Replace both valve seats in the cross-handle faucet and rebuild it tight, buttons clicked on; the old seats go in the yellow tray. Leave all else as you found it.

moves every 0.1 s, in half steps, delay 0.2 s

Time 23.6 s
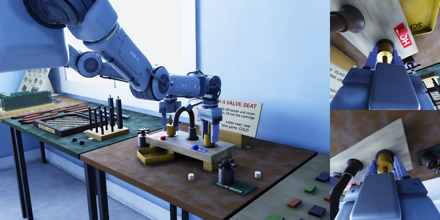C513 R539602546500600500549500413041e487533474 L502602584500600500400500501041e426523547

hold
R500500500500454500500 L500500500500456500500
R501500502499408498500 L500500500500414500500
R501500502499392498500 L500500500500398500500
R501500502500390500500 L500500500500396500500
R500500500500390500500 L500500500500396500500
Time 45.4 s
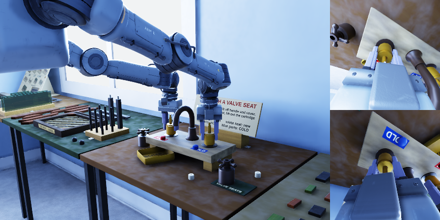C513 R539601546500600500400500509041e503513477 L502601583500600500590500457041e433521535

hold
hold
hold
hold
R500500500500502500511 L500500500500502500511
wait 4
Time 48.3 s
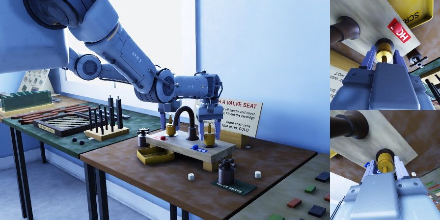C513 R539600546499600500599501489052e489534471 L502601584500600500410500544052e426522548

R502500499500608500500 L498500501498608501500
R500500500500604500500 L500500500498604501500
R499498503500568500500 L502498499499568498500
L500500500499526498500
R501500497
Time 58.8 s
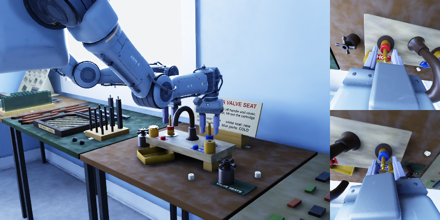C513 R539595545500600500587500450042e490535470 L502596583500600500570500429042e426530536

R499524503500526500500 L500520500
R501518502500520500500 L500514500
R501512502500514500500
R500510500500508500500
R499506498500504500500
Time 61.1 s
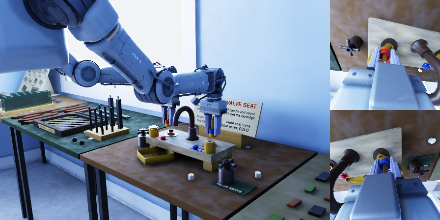C513 R544595544500600500570500429030e491534470 L499595588500600500570500429030e425530538

R521534489 L490534522
R512530493 L493530514
R506522498 L496524506
R502518499 L499518503
hold
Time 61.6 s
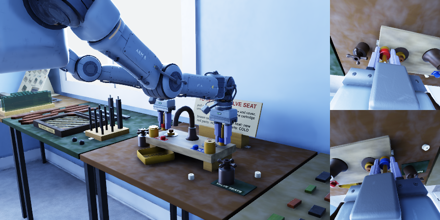C513 R552603539500600500570500429030e496530470 L495603596500600500570500429030e425526544

hold
L499502498
hold
R499502498500500500512 L499502498500500500512
hold
hold
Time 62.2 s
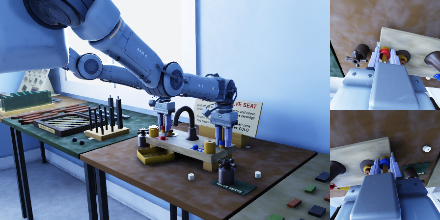C513 R552605539500600500570500429030e497530470 L495605596500600500570500429030e426526544

hold
R500500500
hold
R501494502 L501494502
R500468500 L500468500
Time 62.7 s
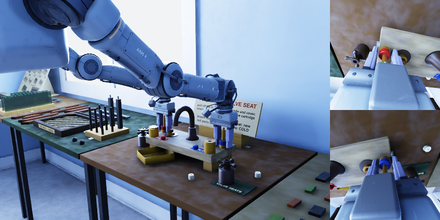C513 R552605539500600500570500429042e497530470 L495605596500600500570500429042e426526544

R498440501500500500490 L500438500500500500490
R496428502 L503426497
R493428505 L505428491
R484444509502500499500 L509444481
R475462513 L512464473
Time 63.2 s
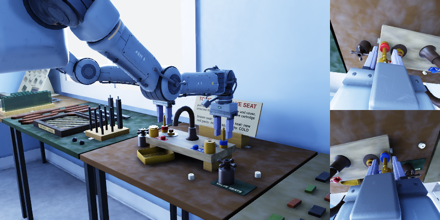C513 R551592539500600500570500429042e494533469 L496592596500600500570500429033e423530542

R464486517 L517486464
R460506523 L522506460
R463532520 L519534464
R473554514498500501500 L512556473
R483562507 L508560483
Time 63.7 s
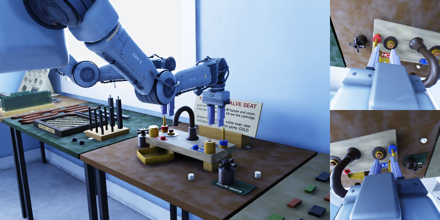C513 R543587544501600501570500429032e490535470 L500587587500600500570500429032e425531538

R490554507 L505554491
R493544505 L504544494
R496534502 L503534497
R500518500 L502516499
L501504502
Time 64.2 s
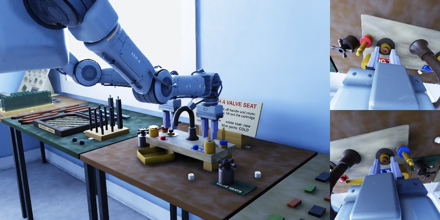C513 R539601546500600500570500429032e489534471 L502602583500600500570500429032e427529537

hold
R500500500500500500477 L498500501500500500477
hold
hold
hold
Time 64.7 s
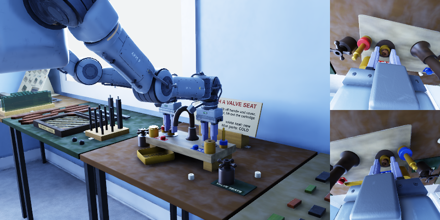C513 R539603546500600500570500429032e489534471 L502603583500600500570500429032e427529537

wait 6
L499500503
hold
hold
R497484499500498500500 L494478502500502500500
R495470498 L486456504502504499500
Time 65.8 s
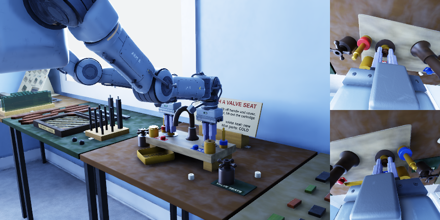C513 R539603546500600500570500429018e489534471 L502603583500600500570500429018e427529537

R489470494502496499500 L469448504506504493500
R482476488 L454452498509504485500
R469488478507496497500 L435466495514506481500
R456494473512496493500 L424478495517506480500
R446498464514496492500 L413494495515506483500
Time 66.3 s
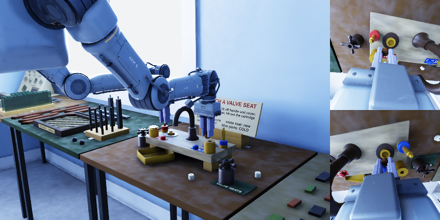C513 R535596544502600503572501431018e484542466 L492591584510599507567498426018e411546532

R441500462514494492500 L404506495509506492500
R442508461510494493500 L401524496506506500500
R446520464504494498500 L403542496502506506500
R448532464498494501500 L406554494498508510500
R448540465494494502500 L408556493496506510500
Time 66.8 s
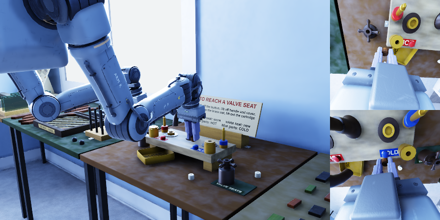C513 R520597533507599514576503435018e470556449 L466595583517597514563501422018e386559523

R453544466493496503500 L411554494494506511500
R457540470493496503500 L417550494494506511500
R466534475496496502500 L433540496495504509500
R472528479501496502500 L446532497497504503500
R481516486 L467520499
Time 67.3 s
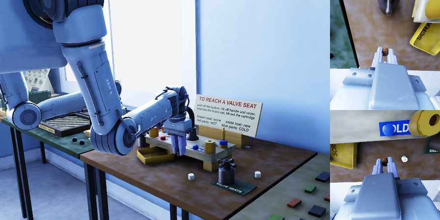C513 R507608525505599509579502438018e464560439 L444608581509599509558502418018e374563515

hold
R501500502 L501500502
hold
hold
R500500500
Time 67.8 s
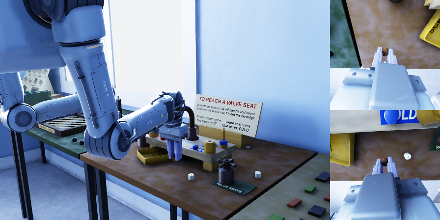C513 R505610523504599510579503439018e462561437 L439611581509599508557502418018e372563512

hold
L501500497
L501500497
hold
hold
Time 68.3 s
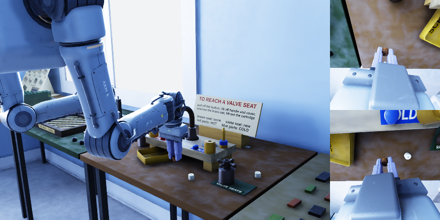C513 R505610523504599510579503439018e462561437 L439611581509599508557502418018e372563512

B500502503
B501507516
B502516534
B502523548
B502526554
R498500501499500498500 B502523550
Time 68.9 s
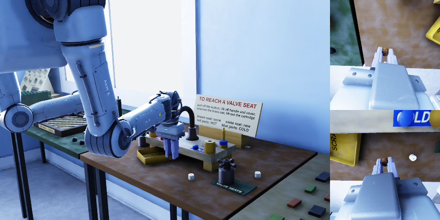C513 R497610533503599510583502445018e459561447 L428611586508599509562502422018e363563514

B502517537
R505500496 B501508518
hold
hold
hold
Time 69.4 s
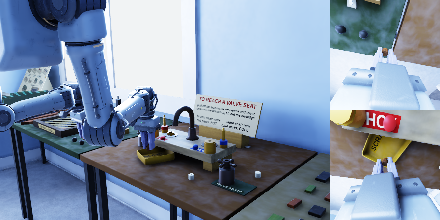C513 R479610553503599510590502457018e456561459 L403611596507599510572502431018e352563515

hold
hold
hold
R500506511493500503500
R499510522486498504500
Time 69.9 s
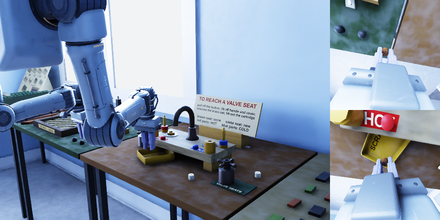C513 R480610552503599510590502456018e456561459 L404611596507599510572502431018e352563515

R498508527486498504500
R499506518490500502500
R499504507
R498502501498500501500
hold
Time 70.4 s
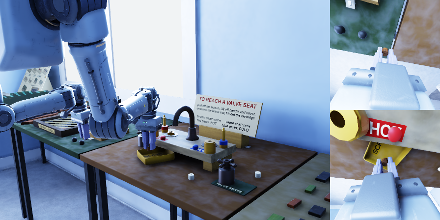C513 R480612557500600500590500457018e458558469 L404611596507599510572502431018e352563515

hold
R500516500
R500534500
R502536499
R500526500
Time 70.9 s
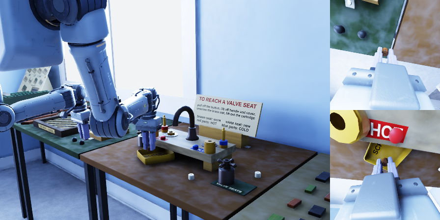C513 R479615557500600500590500457018e458558469 L404611596507599510572502431018e352563515

R501518502
R500514500
R500508500
hold
hold
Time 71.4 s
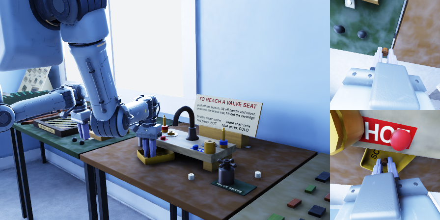C513 R479621557500600500590500457018e458558469 L404611596507599510572502431018e352563515

hold
R500500500500500500513
hold
hold
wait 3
R503490497 L505498507
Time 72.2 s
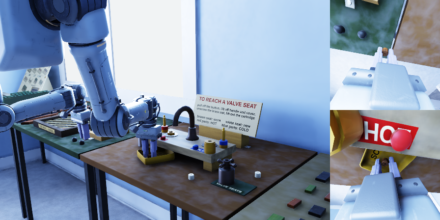C513 R479621557500600500590500457031e458558469 L404611596507599510572502431018e352563515

R507474491502498499500 L516494517500498500500
R519462479507498497500 L527488528502496499500
R532456463511498495503 L535484537502496499500
R541454448514498492500 L539484540501496497500
R545454442516498491500 L539482540501496497500
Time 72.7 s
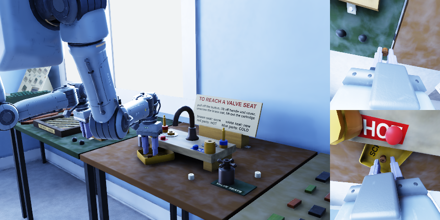C513 R482615554502600504591500458031e457560462 L408609600507599511573502432018e356562521

R547456441514498492500 L535484535
R543458447513498495500 L528488531502498499500
R537464454513500495500 L521490524502496499500
R529470462510500493500
R519480473507500495500 L501500502500500500500
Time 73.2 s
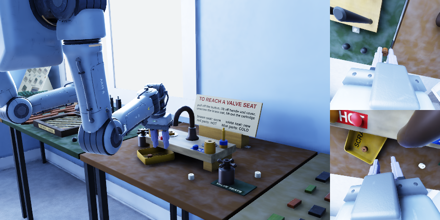C513 R494602539508598518591500460034e452563446 L418605610508599512576502435018e363559530

R508492488
hold
R501500502
hold
B499497500
